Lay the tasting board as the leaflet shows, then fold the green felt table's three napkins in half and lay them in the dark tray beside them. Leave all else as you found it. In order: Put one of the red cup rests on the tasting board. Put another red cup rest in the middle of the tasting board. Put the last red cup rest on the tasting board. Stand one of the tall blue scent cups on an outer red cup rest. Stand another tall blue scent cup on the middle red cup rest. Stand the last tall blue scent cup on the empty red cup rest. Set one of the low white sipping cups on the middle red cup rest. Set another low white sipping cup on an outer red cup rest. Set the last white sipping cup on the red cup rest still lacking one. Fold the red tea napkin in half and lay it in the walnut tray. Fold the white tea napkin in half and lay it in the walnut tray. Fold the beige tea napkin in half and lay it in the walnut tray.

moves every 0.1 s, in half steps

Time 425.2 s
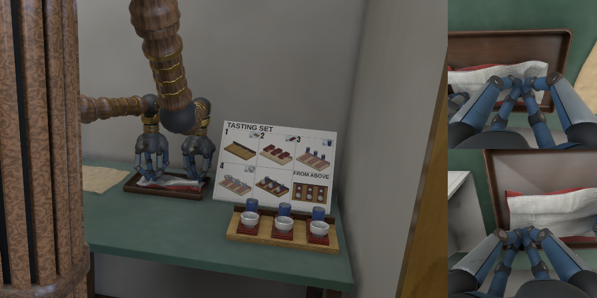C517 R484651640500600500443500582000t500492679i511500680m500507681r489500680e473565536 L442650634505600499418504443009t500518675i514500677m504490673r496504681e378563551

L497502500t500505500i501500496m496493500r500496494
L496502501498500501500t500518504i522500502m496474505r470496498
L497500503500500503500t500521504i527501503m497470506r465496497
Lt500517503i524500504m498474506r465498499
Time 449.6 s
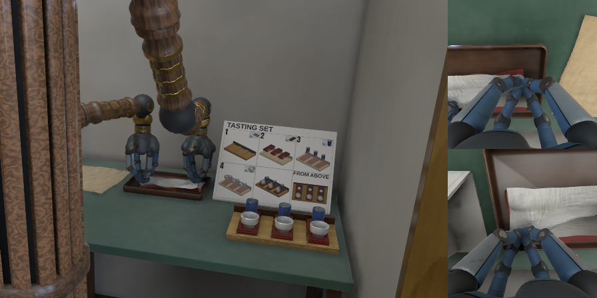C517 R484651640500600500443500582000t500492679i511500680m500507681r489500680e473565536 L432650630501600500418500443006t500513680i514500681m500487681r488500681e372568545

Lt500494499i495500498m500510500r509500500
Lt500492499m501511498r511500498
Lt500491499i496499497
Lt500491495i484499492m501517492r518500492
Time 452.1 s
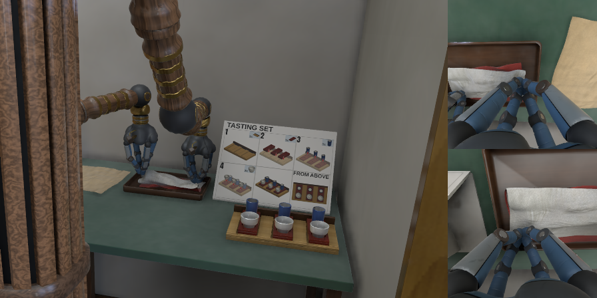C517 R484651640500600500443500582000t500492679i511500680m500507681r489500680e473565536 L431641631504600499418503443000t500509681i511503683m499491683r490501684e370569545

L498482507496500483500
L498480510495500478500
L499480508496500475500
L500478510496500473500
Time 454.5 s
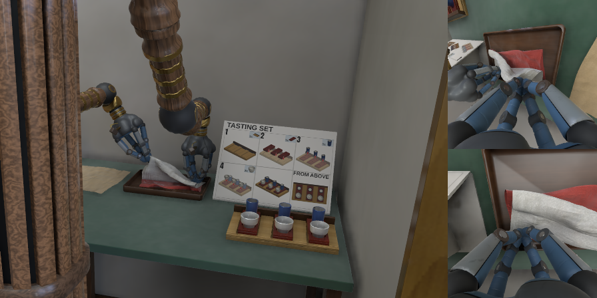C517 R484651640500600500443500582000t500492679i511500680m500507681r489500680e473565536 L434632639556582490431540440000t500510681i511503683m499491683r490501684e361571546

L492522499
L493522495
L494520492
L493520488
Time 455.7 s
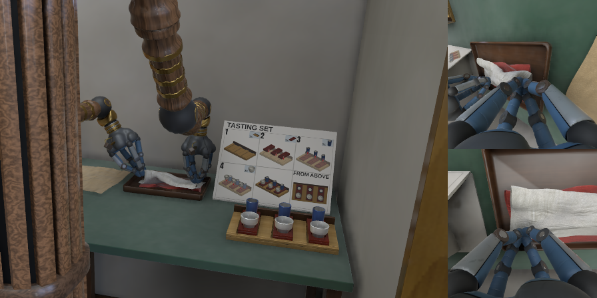C517 R484651640500600500443500582000t500492679i511500680m500507681r489500680e473565536 L430644631555583491430539441000t500510681i511503683m499491683r490501684e358575538

L497504480500500503500
L496504485
L497502490
hold
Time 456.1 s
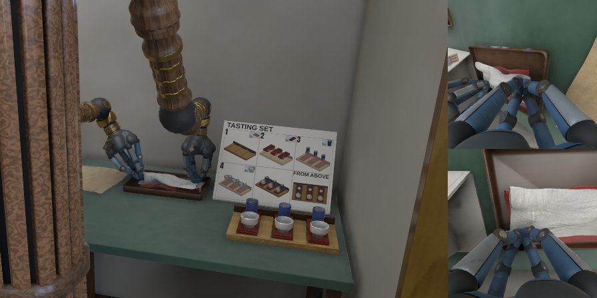C517 R484651640500600500443500582000t500492679i511500680m500507681r489500680e473565536 L429645628554584491429538440000t500510681i511503683m499491683r490501684e357576536

hold
hold
L501498494499500498500
L501496489499500496500
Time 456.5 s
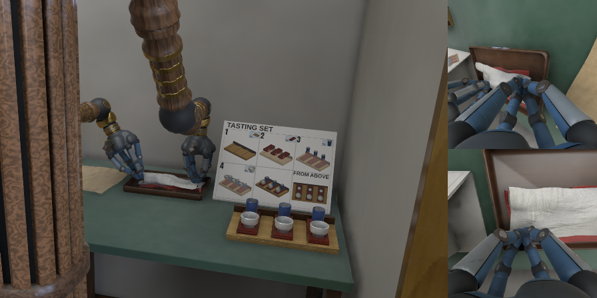C517 R484651640500600500443500582000t500492679i511500680m500507681r489500680e473565536 L429645627554584490430538440000t500510681i511503683m499491683r490501684e357576535

L501496482501500494500
L501496479499500493500
L502496478498500491500
L502496478499500493500
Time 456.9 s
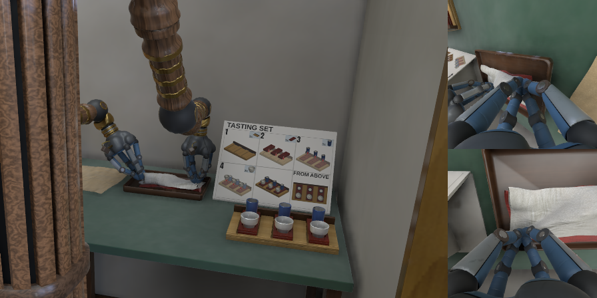C517 R484651640500600500443500582000t500492679i511500680m500507681r489500680e473565536 L430644623558581490432542440000t500510681i511503683m499491683r490501684e356578532

L502498480499500493500
L503496488
L499498493
hold
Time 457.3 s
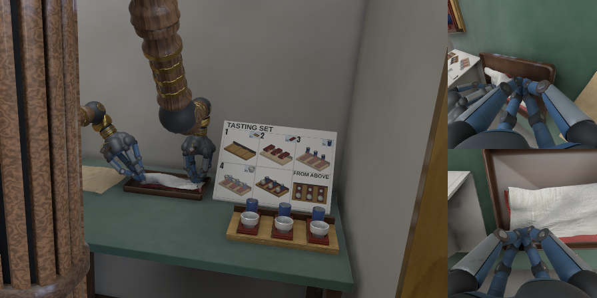C517 R484651640500600500443500582000t500492679i511500680m500507681r489500680e473565537 L431644620561579490433544440000t500510681i511503683m499491683r490501684e355579529

hold
hold
hold
L499496498503504497500
L498494501506510498500
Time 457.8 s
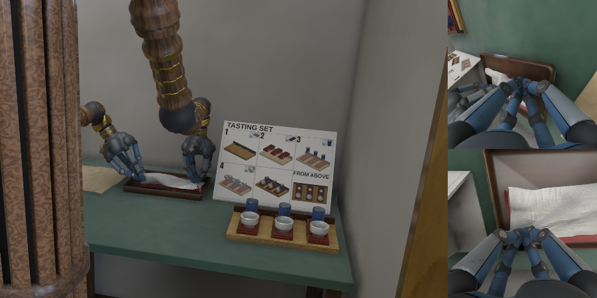C517 R484651640500600500443500582000t500492679i511500680m500507681r489500680e473565537 L431644620561578490432545442000t500509681i511503683m499491683r490501684e355579529

L500494503510514497500
L500492503515518496500
L498490504519522495500
L501488507521526494500
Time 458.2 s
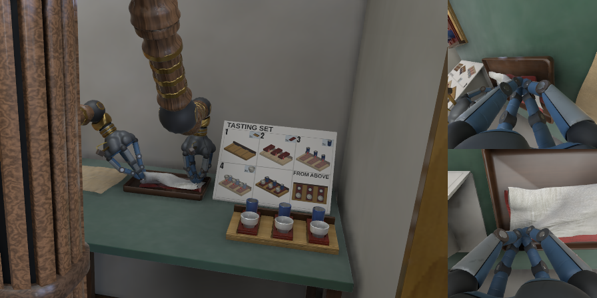C517 R484651640500600500443500582000t500492679i511500680m500507681r489500680e473565537 L431642622562578490426553458000t500509681i511503683m499491683r490501684e354579530

L501488507522528492500i452497462
L501488507522528492500
L501486507522528492500
L501486507523528494500
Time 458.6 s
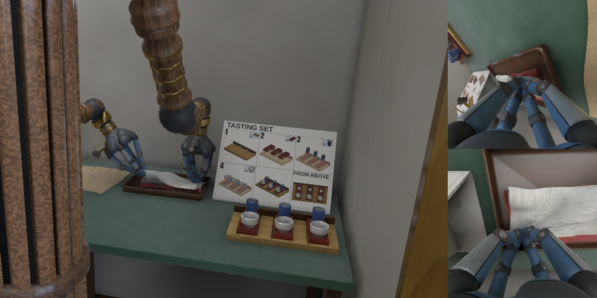C517 R484651640500600500443500582000t500492679i511500680m500507681r489500680e473565536 L432640624564576489423562484000t500509681i511503683m499491683r490501684e354578532

L499488506523526494500
L499488506521526494500
L499488506521528494500
L501488507522528492500
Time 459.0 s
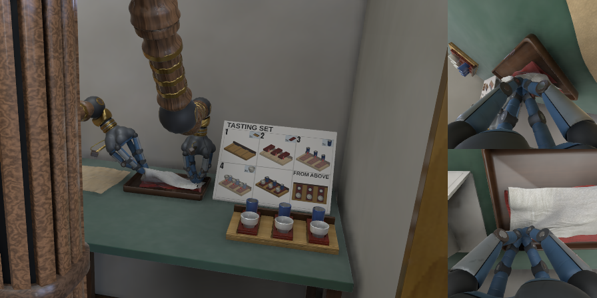C517 R484651640500600500443500582000t500492679i511500680m500507681r489500680e473565536 L432637625565575489426566511000t500509681i511503683m499491683r490501684e354577534

L499490506521524494500
L499490506516520495500
L500492503512516496500
L498494501509510498500
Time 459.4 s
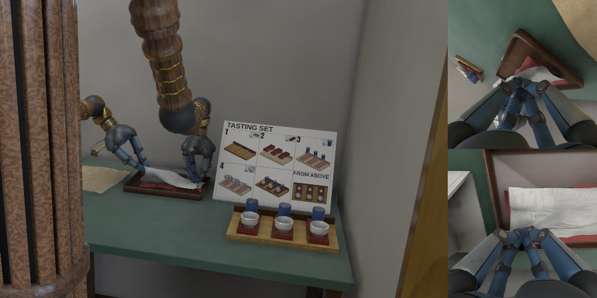C517 R484651640500600500443500582000t500492679i511500680m500507681r489500680e473565536 L433636627566574488431566528000t500509681i511503683m499491683r490501684e354577536

hold
hold
hold
L499500496497498500500
L498502491494494502500
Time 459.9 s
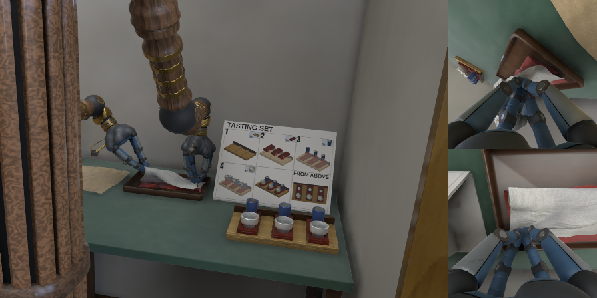C517 R484651640500600500443500582000t500492679i511500680m500507681r489500680e473565536 L433636626566574488430566528000t500509681i511503683m499491683r490501684e354577536

L497506487491488505500
L496510483488484507500
L498512478485482507500
L498514476483478508500
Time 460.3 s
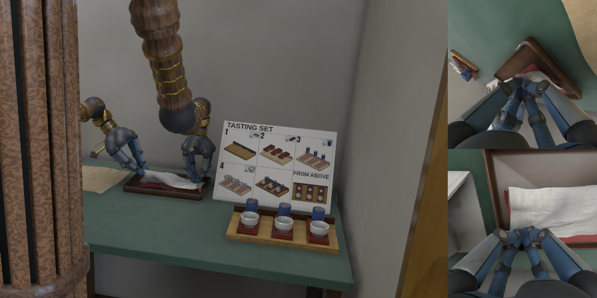C517 R484651640500600500443500582000t500492679i511500680m500507681r489500680e473565536 L432639623564576489425565512000t500509681i511503683m499491683r490501684e354578532

L498516476482476509500
L498514478480478511500
L499514483483478511500
L500514484486476514500
